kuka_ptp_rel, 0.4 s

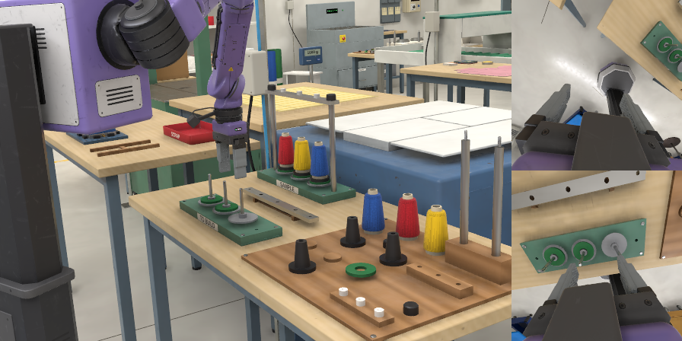R joints 122 1 26 104 -39 -36 92, 448 -92 133, 0 -1 -100, -42 -91 1, 74. L joints 170 87 25 131 -34 -124 86, 360 331 363, 0 0 -100, 0 -100 0, 94. Torso joints 838. Base. Camera -784 -1088 534, 77 58 -25, 59 -81 -6

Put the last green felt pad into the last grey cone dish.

R: PTP_REL {A1 5.76, A2 8.36, A3 -11.03, A4 10.84, A5 -8.31, A6 8.11, A7 -6.14}
R: GRIP(74.1)
L: PTP_REL {A1 0.02, A2 0.16, A3 -0.03, A4 -0.12, A5 0.01, A6 -0.18, A7 -0.05}
